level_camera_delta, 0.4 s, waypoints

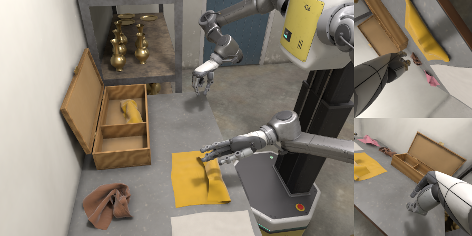R 109 611 974, -6 98 -20, -93 -13 -33, 8, tips 16 33 134, 16 68 136, 7 47 80, -11 43 71. L 166 600 510, -49 22 -85, 81 -25 -53, 32, tips 30 -104 101, 29 -155 104, 5 -150 123, -19 -156 105. Base. Camera 742, 0 61 79, 100 0 0

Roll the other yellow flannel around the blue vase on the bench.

R500500500500500500499t500500500i500500500m500500500r500500500 L500487504471510499499t500500500i500500501m500500500r500500500 B500500500
